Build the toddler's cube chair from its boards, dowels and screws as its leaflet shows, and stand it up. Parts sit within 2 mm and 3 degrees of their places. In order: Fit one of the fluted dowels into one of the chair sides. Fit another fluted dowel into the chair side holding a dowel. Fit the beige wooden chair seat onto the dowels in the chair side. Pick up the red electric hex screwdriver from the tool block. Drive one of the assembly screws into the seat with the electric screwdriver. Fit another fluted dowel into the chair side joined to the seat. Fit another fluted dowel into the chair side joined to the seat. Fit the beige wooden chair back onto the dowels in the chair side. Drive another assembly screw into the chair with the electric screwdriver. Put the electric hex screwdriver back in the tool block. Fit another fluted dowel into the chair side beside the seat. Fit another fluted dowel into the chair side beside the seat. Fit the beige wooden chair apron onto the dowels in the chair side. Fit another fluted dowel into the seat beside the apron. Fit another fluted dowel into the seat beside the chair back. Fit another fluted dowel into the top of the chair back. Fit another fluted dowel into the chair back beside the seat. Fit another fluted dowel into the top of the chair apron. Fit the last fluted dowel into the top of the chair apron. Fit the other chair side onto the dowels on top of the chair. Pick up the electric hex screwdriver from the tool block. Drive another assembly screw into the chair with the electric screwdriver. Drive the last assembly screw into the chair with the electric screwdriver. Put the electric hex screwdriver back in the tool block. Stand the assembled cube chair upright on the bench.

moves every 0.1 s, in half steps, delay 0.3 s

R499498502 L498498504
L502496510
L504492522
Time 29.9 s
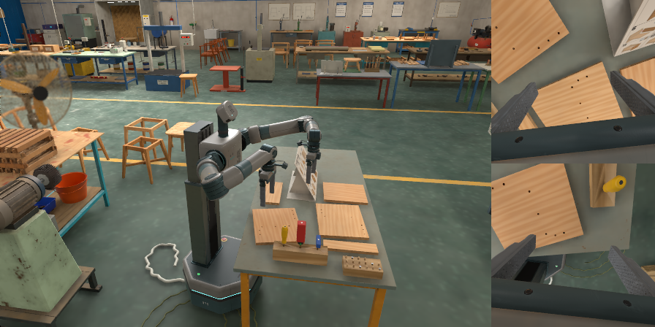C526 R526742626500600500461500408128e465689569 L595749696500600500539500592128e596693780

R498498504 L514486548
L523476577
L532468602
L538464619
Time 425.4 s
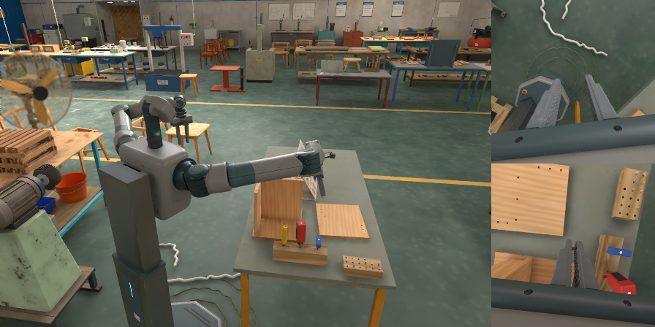C526 R597735630526596496485500401006e559652550 L401710743500600500581500559041e320654719

R428466604
R423492609
R425508610e466502613
R429522603e464510608
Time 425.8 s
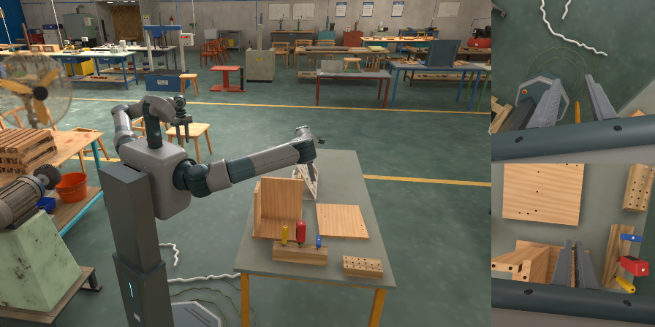C526 R586724646526597495485499401006e556645564 L400710743500600500581500559041e320654719

R438528589e465516597
R459532558
R479532527
R494524503
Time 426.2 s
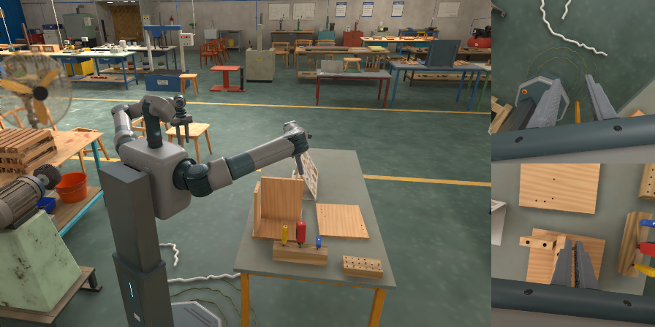C526 R574725665526597495485499401006e551645582 L400711743500600500581500559041e320654719

R500512496
hold
hold
hold
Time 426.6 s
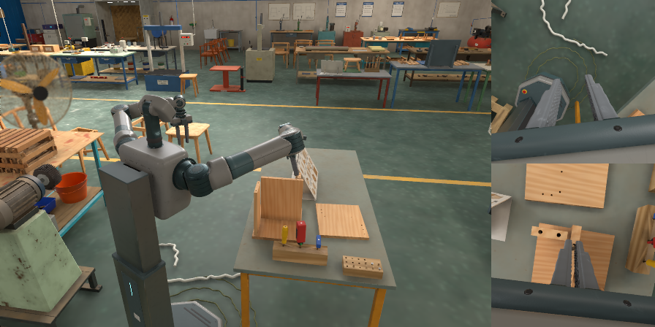C526 R570730671526596495485499401006e548647590 L400711743500600499581500559041e319654719

hold
hold
R501500494
hold
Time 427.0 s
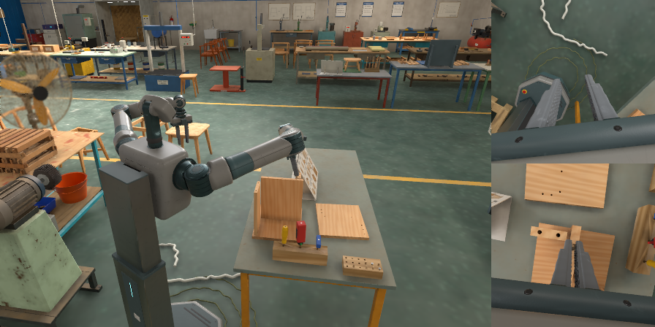C526 R570731671526597496485500401006e548648590 L400711743500600499581500559041e319654719

hold
R500498496
hold
hold
R500500496
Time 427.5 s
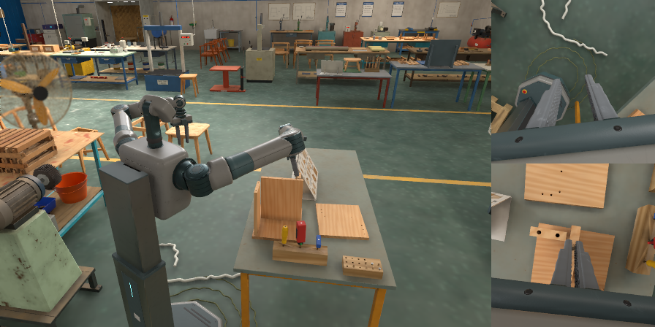C526 R570731670526597496485500401006e548648589 L400711743500600499581500559041e319654719

R499502493502500501500
R499504493
R500506496
R499508497
R501510498
R499510497
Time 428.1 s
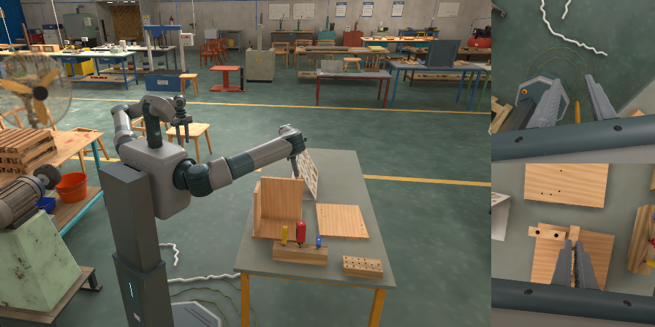C526 R570731670525597496485500401006e549648589 L400711743500600499581500559041e319654719

R500510496
R500508496
R500508496
hold
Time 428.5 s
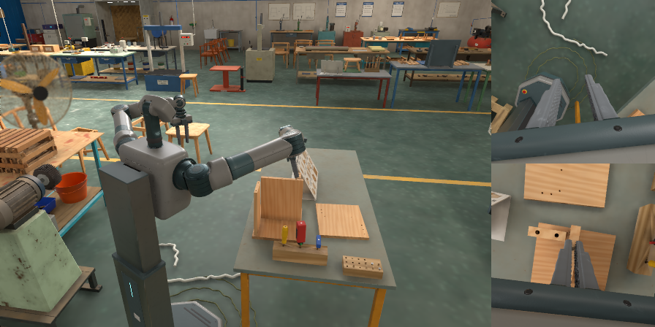C526 R570733670526597496485500401006e549649589 L400711743500600499581500559041e319654719

hold
R500514496
R500522496
R500526496
R500526496
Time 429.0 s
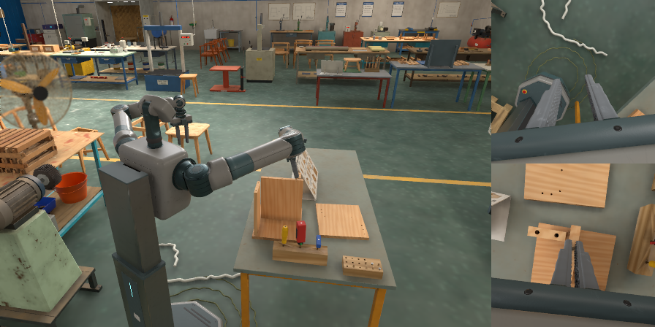C526 R570733670526597497485501401006e549649589 L400711743500600500581500559041e319654719

R500516496
R500506496499500502510
R500504496
hold
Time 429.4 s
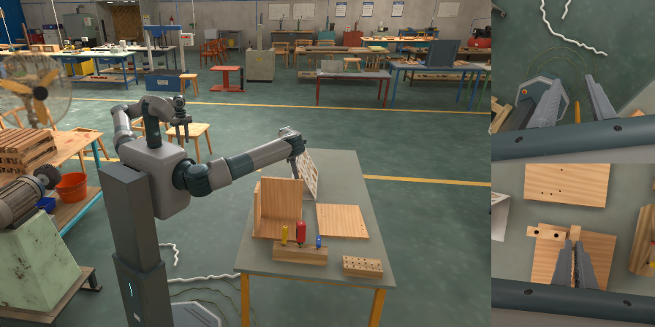C526 R570734670526596497485501401006e549650589 L400710743500600500581500559041e320654719

R500494496
R498492495
R497486496
R497480496
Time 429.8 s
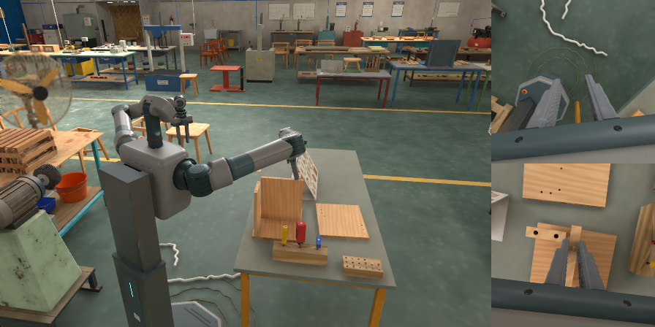C526 R570736670525597496485500401016e549650589 L401711743500600499581501559041e320654719

R496474498
R496474498
R496480498
hold
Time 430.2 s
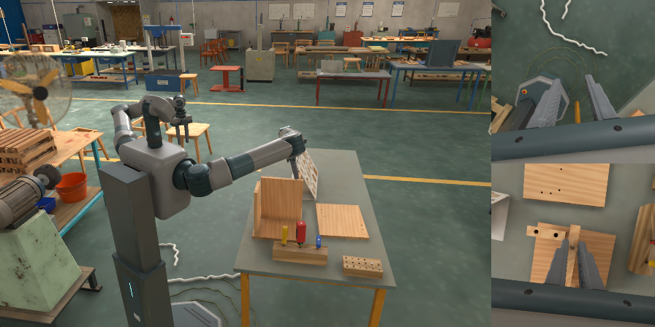C526 R570733670525597496485500401016e549650589 L400710743500600500581500559041e319654719

hold
hold
R500498496500500500484
hold
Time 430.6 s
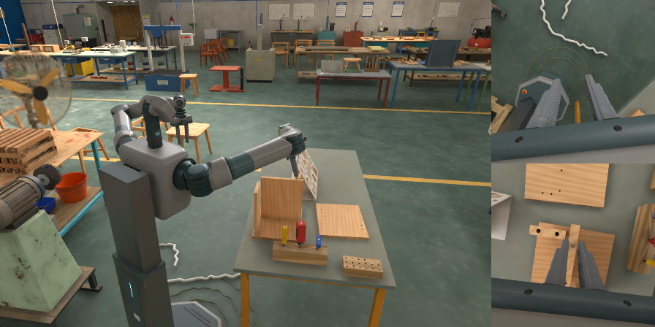C526 R569730670525597496485500401016e549648588 L400710743500600499581500559041e319654719

R500498496
hold
R499502497
R501510498
R501518498
R499526497
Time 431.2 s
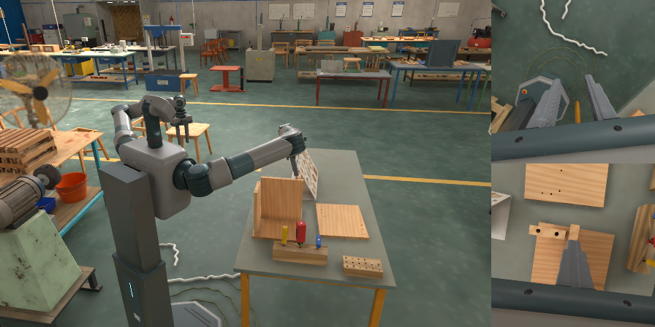C526 R569730670525597496485500401000e549648588 L400711743500600499581500559041e319654719

R499530497
R499542497
R499550497
R499552497
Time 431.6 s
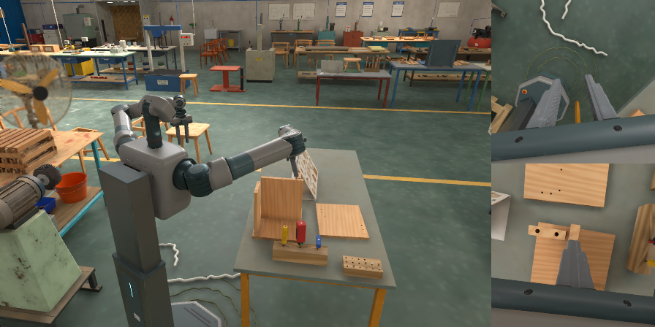C526 R569732670526597496485500401000e549649589 L400710743500600500581500559041e319654719

R500552496
hold
R500538496
R500526496
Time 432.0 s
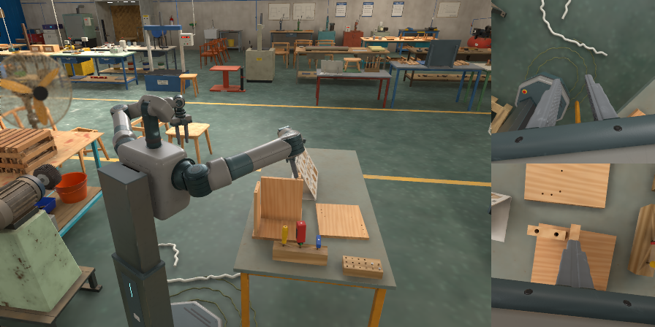C526 R569734670527596497485501401000e549650589 L400710743500600500581500559041e320654719

R500500496e498494499
R501466494
R512442472501500503516
R531426440
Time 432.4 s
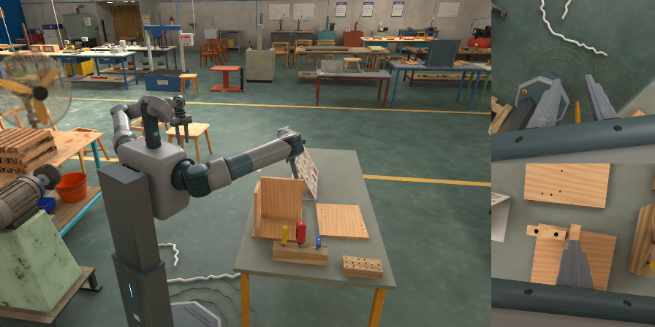C526 R569734670527596497485501401000e549651590 L400711743500600500581500559041e320654719

R545436404
R556450387
R563468382
R565484383e523496399
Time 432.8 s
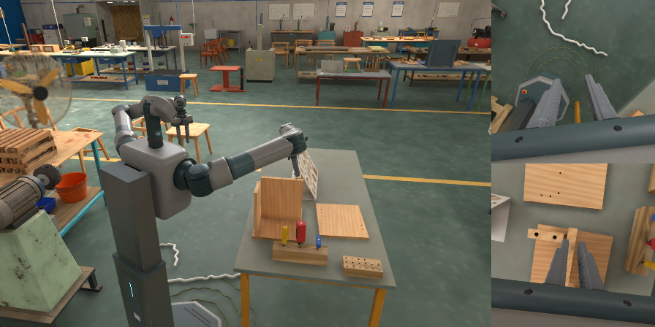C526 R572728667526597496485500401016e550646585 L401711744500600499581501559041e320654719

R564506385
R561528387
R557546390
R556556392
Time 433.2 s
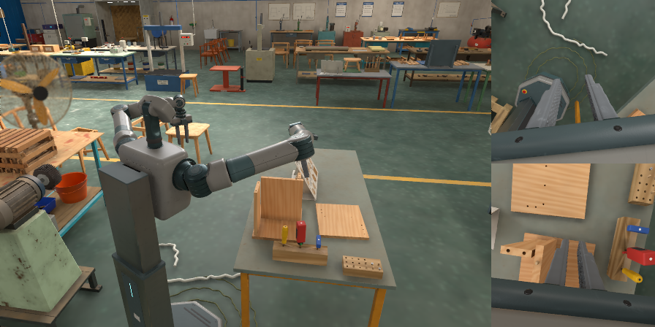C526 R582721648526597497485501401016e555643565 L400710743500600500581500559041e319654719

R556562392
R557564394e506536427
R557564394
R556562396
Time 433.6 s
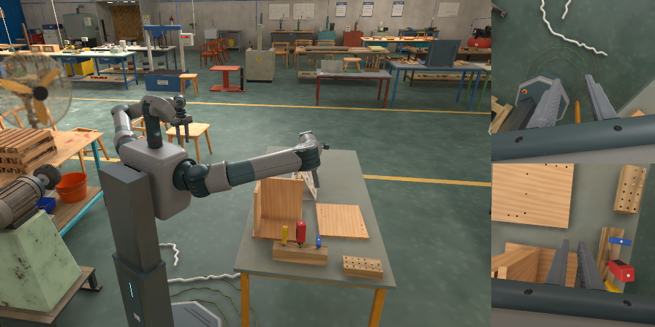C526 R592727629525597497485501401016e558648548 L400710743500600499581500559041e319654719

R555562393
R554562395
R553568397
R552574401
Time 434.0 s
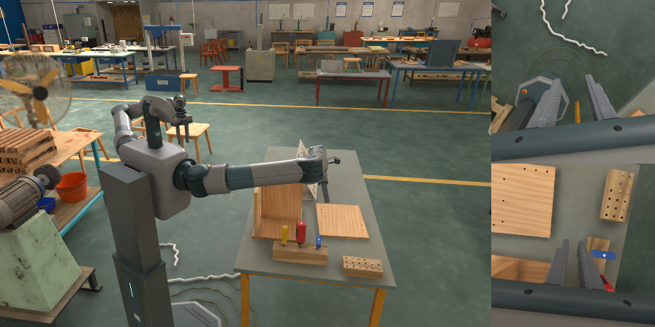C526 R602739611525597497485501401016e559654534 L401710743500600500581500559041e320654719

R548584408e495530466
R546592416e498532478
R540598424
R538602427
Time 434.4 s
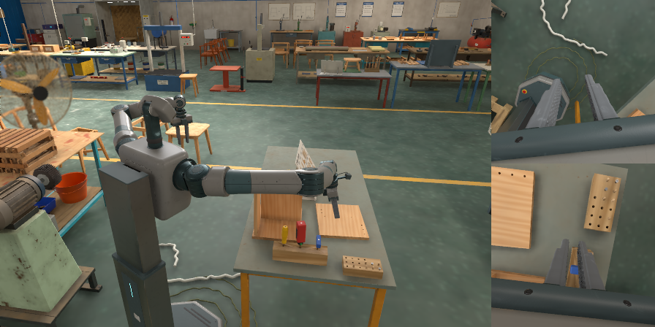C526 R611750594525597497485501401016e557661523 L401710743500600500581500559041e320654719

R537604429e499556497
R537604429
R536602431
R533596436
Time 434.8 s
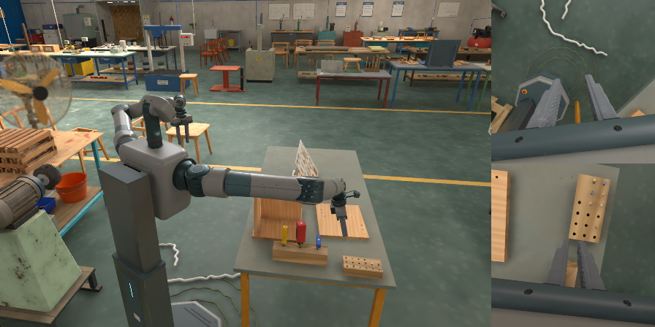C526 R619767580525597497485500401016e557667519 L401710743500600500581500559041e320654719

R528580447
R518558460
R510534476
R504514488
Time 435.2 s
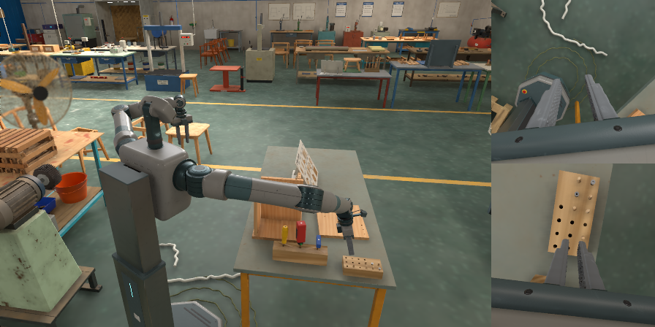C526 R626785569525597497485500401016e557676519 L401710743500600500581500559041e320655719

hold
hold
hold
hold
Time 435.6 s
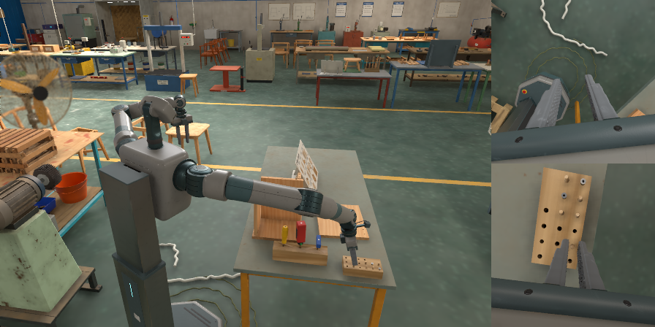C526 R628794563525597497485501401016e557680520 L401710743500600500581500559041e320655719

hold
R497496501
R496496503
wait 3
R498508499498500499500
R498518499
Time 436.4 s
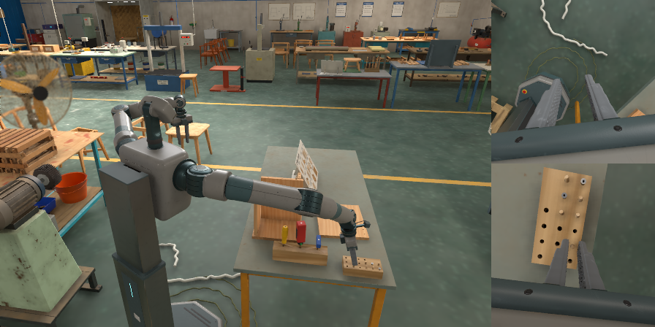C526 R628794564525597497485501401016e557680520 L401710743500600500581500559041e320655719

R498526499
R499524497
R498516499
hold
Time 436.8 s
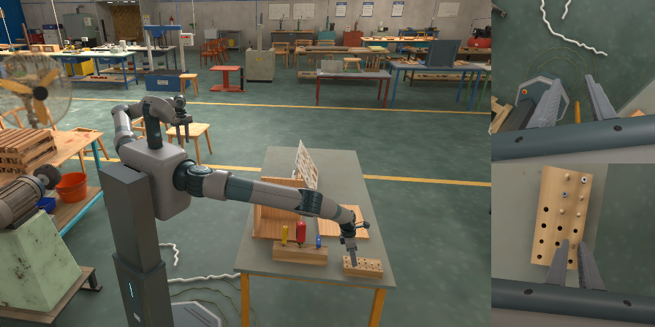C526 R628796564526597496485500401016e557681522 L401710743500600500581500559041e320655719

hold
R496498498
R496498498500500500484
hold
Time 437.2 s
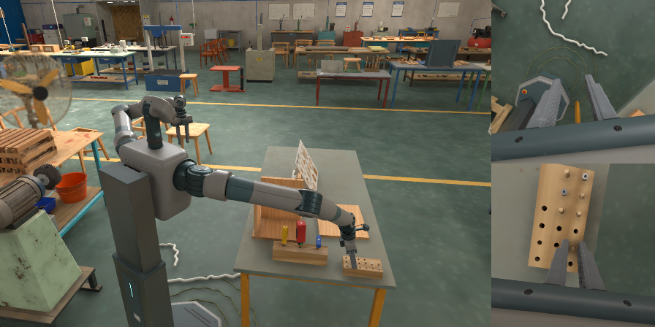C526 R628799564526597496485500401016e557683523 L401710743500600500581500559041e320655719

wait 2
R498492499
R498480499
R498456499
R498428499
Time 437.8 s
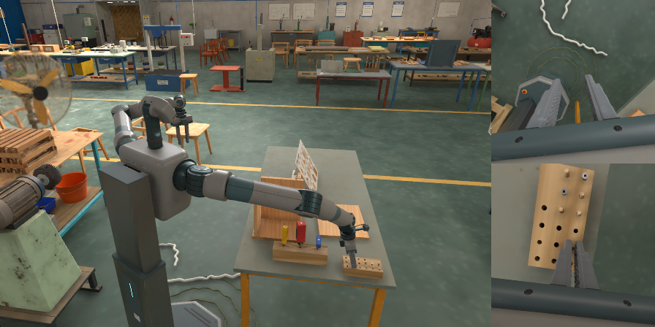C526 R628799564526597496485500401006e557683523 L401710743500600500581500559041e320655719

R496402503
R490384506e494450463
R480378521e494450468
R463384541e496452478
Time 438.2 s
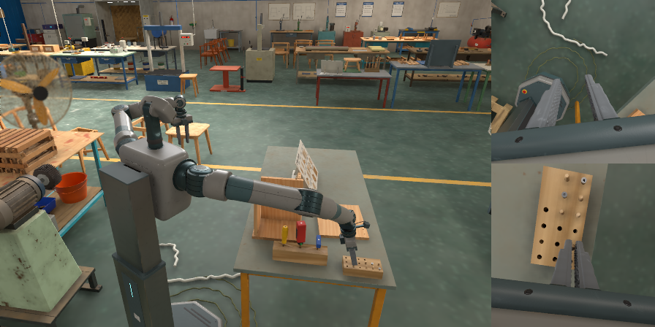C526 R628793564526597496485500401006e557680520 L401710743500600500581500559041e320655719

R448394556
R440400568
R436402571
R436402571
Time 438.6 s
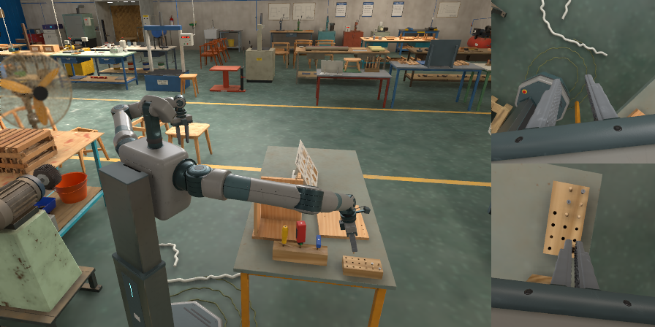C526 R626774567526597496485500401006e555671513 L401710743500600500581500559041e320654719

R435404570
R435404572
R432410575
R429418580e511464548
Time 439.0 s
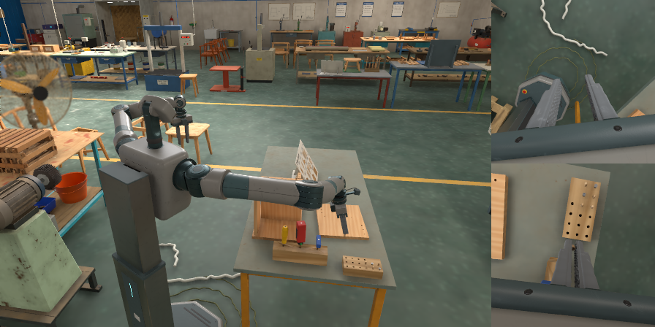C526 R616757579526596496485500401006e555666512 L401710743500600500581500559041e320654719

R425430585e512464556
R420440589e512464567
R416450592e511466574
R415454594e510466584
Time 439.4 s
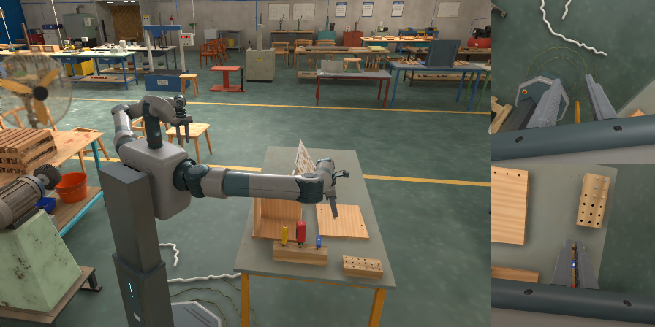C526 R605741591526596496485500401006e556661516 L401710743500600500581500559041e320654719

R415456595
R413456594
R413456594
R414456593
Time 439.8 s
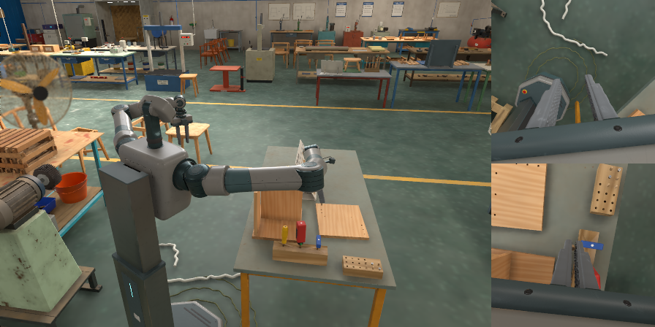C526 R591732607526596496485500401006e558655527 L401711743500600500581500559041e320654719

R415456594e493462600
R415456594
R415458594
R415460595
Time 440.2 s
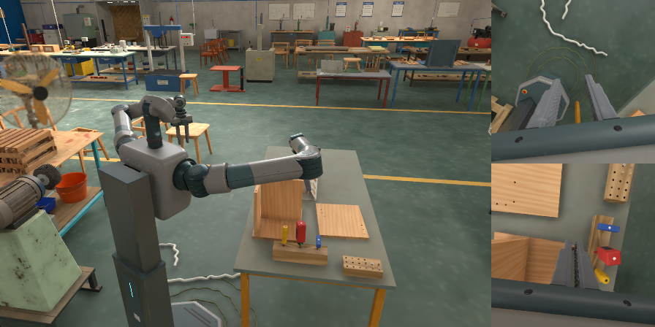C526 R577725624526596496485500401006e558650542 L401710743500600500581500559041e320654719

R415470595
R414486597
R415504595e467492616
R415522595e463502618
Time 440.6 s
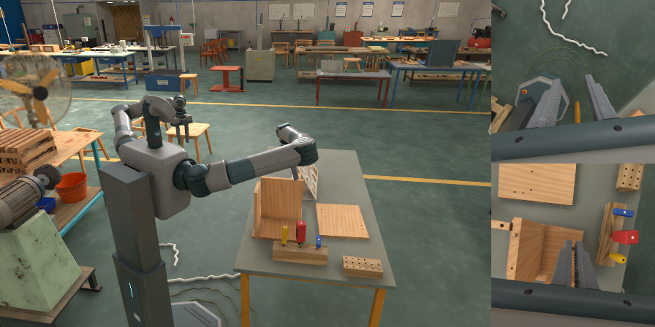C526 R562718640526597495485499401006e556643559 L400710743500600500581500559041e320654719

R415534594e461510615
R415540594e456518615
R421542587
R428546578
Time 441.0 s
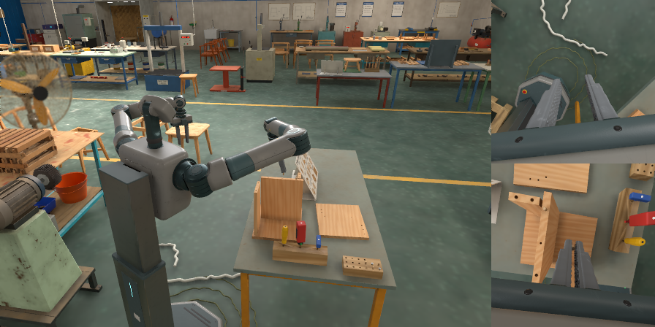C526 R548717657526596495485499401006e551641578 L400711743500600500581500559041e320654719

R445544557
R468542531
R488530510
hold
